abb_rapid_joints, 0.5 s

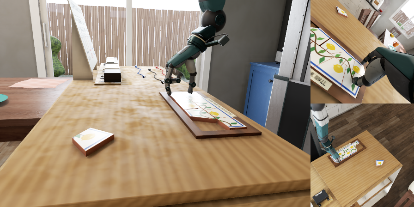R joints -3 75 116 -46 7, 468 40 42, -4 7 -100, 100 -4 -5, 34, tips 15 13 124, 15 81 126, 6 44 74. Torso joints 936. Camera 726 674 203, -26 -92 -29, -96 26 3
MoveAbsJ [-3.0,75.4,116.3,-46.2,6.9], vmax, fine, tool0;
g_MoveTo 33.9;
Set_thumb [15.2,13.4,124.2];
Set_index [15.1,81.0,125.6];
Set_middle [5.8,43.6,73.8];
Set_torso [935.6];

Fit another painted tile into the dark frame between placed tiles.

MoveAbsJ [-3.3,74.4,115.9,-44.8,6.0], vmax, fine, tool0;
g_MoveTo 55.1;
Set_thumb [15.2,0.4,124.2];
Set_index [15.1,97.9,125.1];
Set_middle [5.7,43.7,74.0];
